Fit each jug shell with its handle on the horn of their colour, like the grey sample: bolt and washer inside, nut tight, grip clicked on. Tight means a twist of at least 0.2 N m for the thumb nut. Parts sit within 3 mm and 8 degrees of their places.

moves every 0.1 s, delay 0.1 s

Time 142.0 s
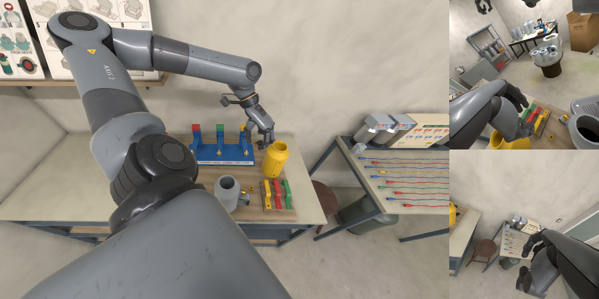C550 R663536240499600499547501588007t517530607i525563609m506544575r487540566e614550172 L532601342493599489415500553031t517477624i526430624m506430624r487460566e434525331 E553550

R498499501 B484499561
L499499499500499500500 B482499567
L499499499 B481499573
R499499499 B480498577
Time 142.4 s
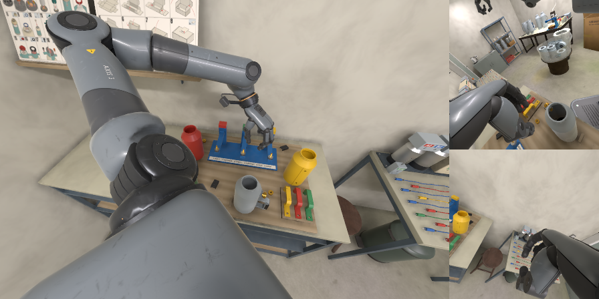C550 R663536241499600499547501588007t517530607i525563609m506544575r487540566e614550172 L531601342493599489415500553031t517477624i526430624m506430624r487460566e433524330 E553550

B479498580
R499499501500499500500 B479498581
R499499500 B479498581
B479498580
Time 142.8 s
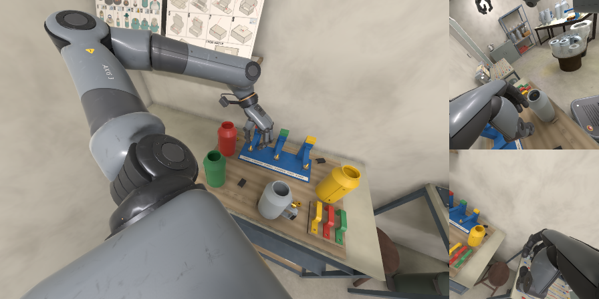C550 R663535241499600499546501589007t517530607i525563609m506544575r487540566e615550173 L531601342494599489415500553031t517477624i526430624m506430624r487460566e433524330 E553550

B479498577
B480498573
B481499568
B483499563
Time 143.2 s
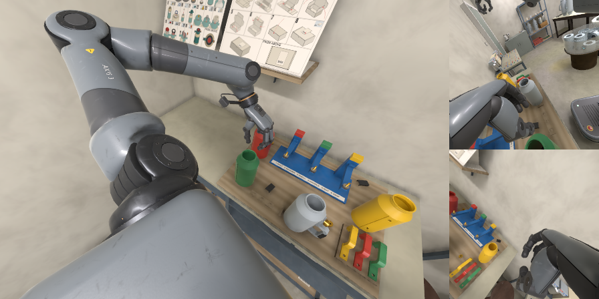C550 R663535241499600499546501589007t517530607i525563609m506544575r487540566e615550172 L531601342494599489415500553031t517477624i526430624m506430624r487460566e434524331 E553550

B485499557
R502501499 L502500499 B487499550
R502501499 B490499541
R501500498 B492499531
